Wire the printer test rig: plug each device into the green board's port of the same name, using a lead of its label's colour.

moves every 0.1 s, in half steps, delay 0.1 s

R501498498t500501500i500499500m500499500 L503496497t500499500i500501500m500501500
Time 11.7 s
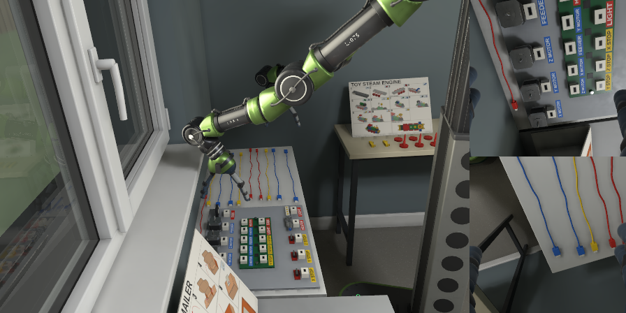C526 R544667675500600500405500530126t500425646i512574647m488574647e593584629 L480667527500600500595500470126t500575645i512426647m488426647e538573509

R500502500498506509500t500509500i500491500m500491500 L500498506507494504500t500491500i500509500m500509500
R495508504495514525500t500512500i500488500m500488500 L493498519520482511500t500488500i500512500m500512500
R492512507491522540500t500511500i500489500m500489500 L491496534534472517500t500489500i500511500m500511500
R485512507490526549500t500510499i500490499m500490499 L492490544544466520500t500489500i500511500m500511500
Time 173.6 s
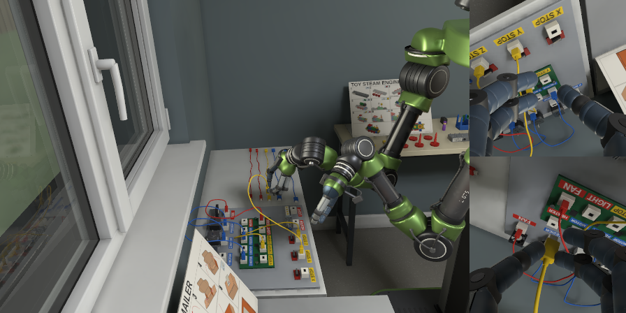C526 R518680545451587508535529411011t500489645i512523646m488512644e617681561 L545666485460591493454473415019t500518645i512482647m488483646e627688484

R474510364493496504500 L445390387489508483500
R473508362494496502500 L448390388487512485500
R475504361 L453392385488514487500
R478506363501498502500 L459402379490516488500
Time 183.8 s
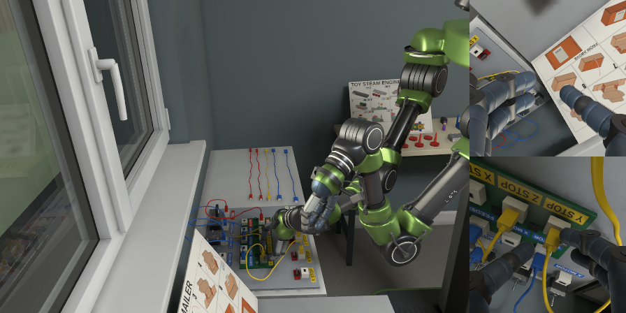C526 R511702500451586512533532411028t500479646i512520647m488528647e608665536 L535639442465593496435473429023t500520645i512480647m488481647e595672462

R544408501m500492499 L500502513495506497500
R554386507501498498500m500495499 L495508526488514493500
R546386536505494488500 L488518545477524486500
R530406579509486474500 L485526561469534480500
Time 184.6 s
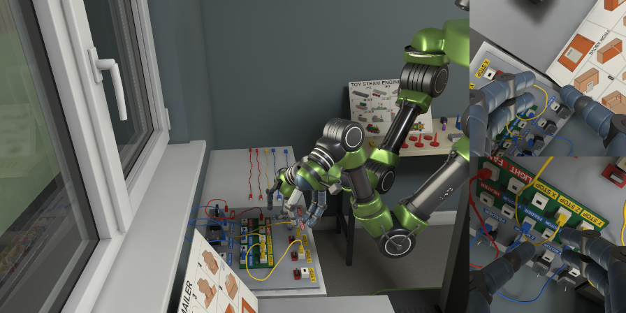C526 R518678525473595513556527421023t500479646i512520647m488520646e607669545 L530648459480595477412472462023t500520645i512480647m488480647e598675474

R488486656515460460500 L477554584460544470500
R492484655514458462500 L478558586459542468500
R497480651515452466500 L477562590461542468500
R501476648516450468500 L476566593459542468500
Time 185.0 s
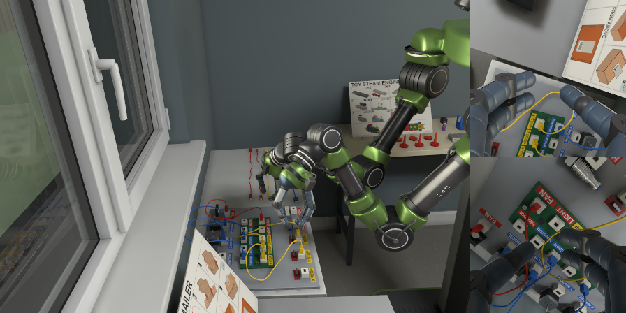C526 R517676547488598516575519437023t500479646i512520647m488520646e602671557 L526656470488591461403481487023t500520645i512480647m488480647e602677483

R506472640517446472500 L476568595461540468500
R510468633517442474500 L477572599461540468500
R516468625520440477500 L479572602461538468500
R521470619521440479500 L480572606459538468500
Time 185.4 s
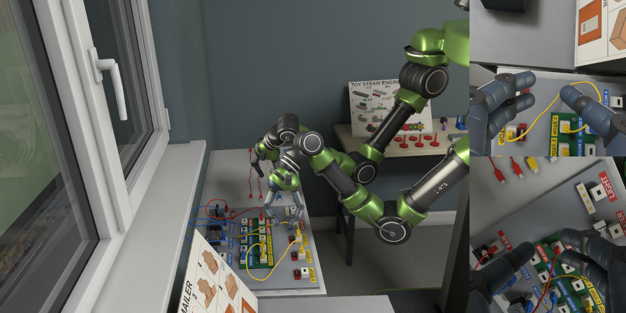C526 R518670572498597524595510469023t500479646i512520647m488520646e601673567 L522669488494580441401503514023t500520645i512480647m488480647e605677491

R526474607524444482500 L481568610460534470500
R528480592523450487500 L483564611462532472500
R523486570520462490500 L485552603467528474500
R518490547515474493500 L489540589471522479500
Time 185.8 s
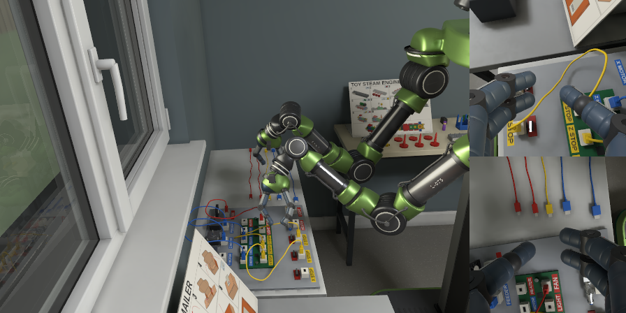C526 R522668587497594535600504497023t500479646i512520647m488520646e603675574 L519679505494567426407523528023t500520645i512480647m488480647e605675500

R512492526509486495500 L493524561481514487500
R507496510
R505498503502498499500 L501502510498504499500
hold
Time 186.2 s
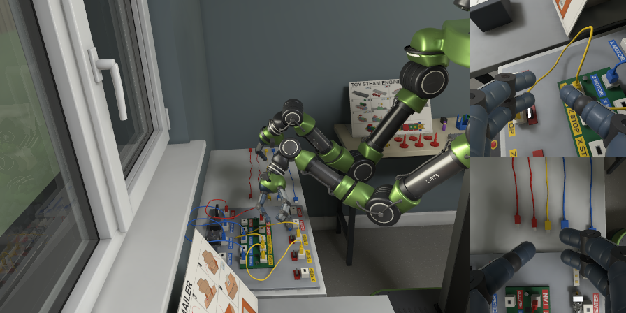C526 R523667589497592538600503501023t500479646i512520647m488520646e604676575 L518681511494562422409529530023t500520645i512480647m488480647e604673504

hold
hold
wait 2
R501500498 L501500496
R501500496
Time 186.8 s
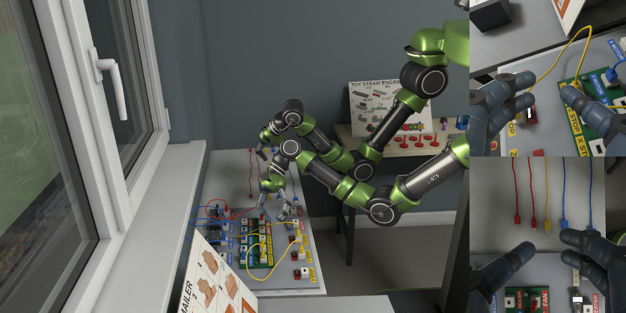C526 R523667589497592538600503501023t500479646i512520647m488520646e604676575 L518681511493562422409529531023t500520645i512480647m488480647e605673504

hold
hold
hold
hold
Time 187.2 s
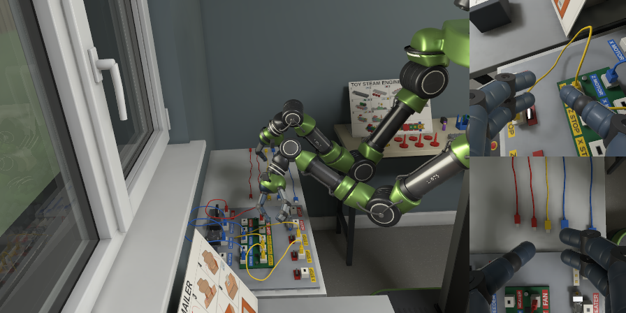C526 R523667589497592538600503501023t500479646i512520647m488520646e604676575 L518681511493562422409529531023t500520645i512480647m488480647e605673504

B501496500
B505487500
B509476500
B513465500
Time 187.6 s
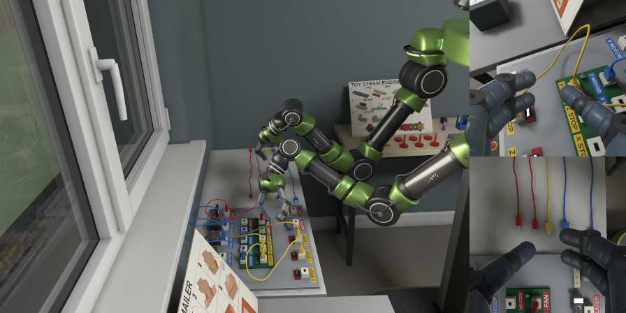C526 R522667592497592538600503501023t500479646i512520647m488520646e602676580 L517681514493562422409529531023t500520645i512480647m488480647e603673509

B516455500
B518447500
B520442501
B522438501
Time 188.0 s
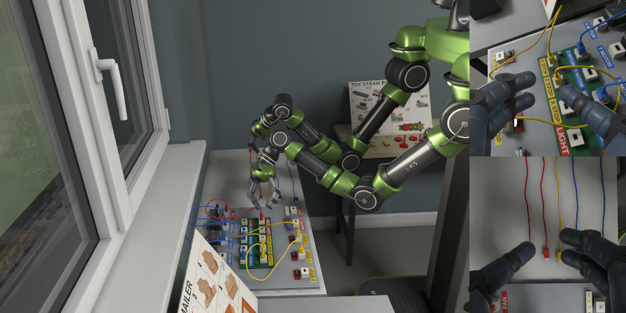C526 R515667615497592538600503501023t500479646i512520647m488520646e596676601 L510681537493562422409529531023t500520645i512480647m488480647e597673530

B523435500
B523435500
B522437500
B521441500
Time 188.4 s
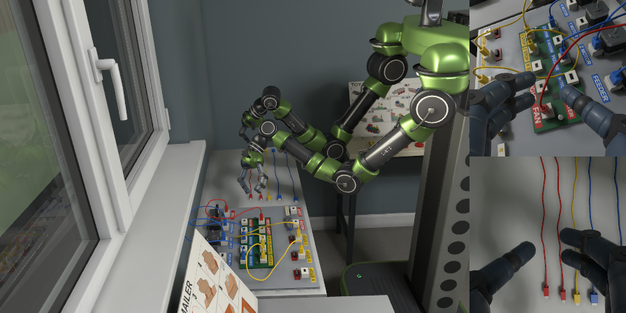C526 R505667645497593538600503501023t500479646i512520647m488520646e587676629 L500682568493562422409529531023t500520645i512480647m488480647e588673557

B519447500
B516455500
B513465500
B509475500
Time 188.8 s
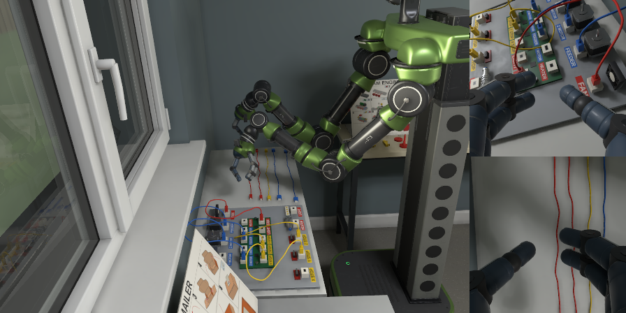C526 R500668662497593538600503501023t500479646i512520647m488520646e581676648 L495681584493562422409529531023t500520645i512480647m488480647e582673577

B505486500
hold
hold
hold
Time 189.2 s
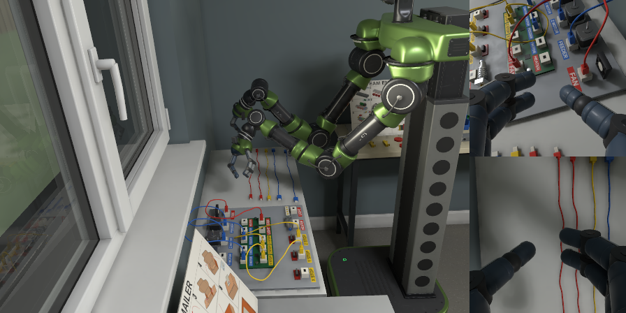C526 R499667665497592538600503501023t500479646i512520647m488520646e580676652 L494681587493562422409529531023t500520645i512480647m488480647e581673580

hold
R501500504
hold
hold
